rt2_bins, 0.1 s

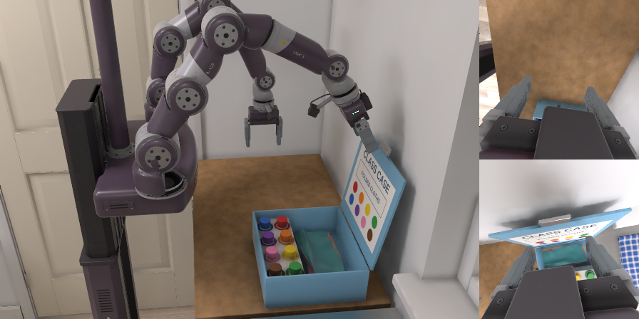R 586 -160 422, 46 -1 -89, 0 -100 1, 88. L 374 211 234, 1 0 -100, 100 0 1, 93. Base. Camera 168 -1273 1009, 7 87 -49, 100 -9 -1

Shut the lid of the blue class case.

0 133 127 131 128 127 128 16 128 128 128 128 128 128 3 128 128 128
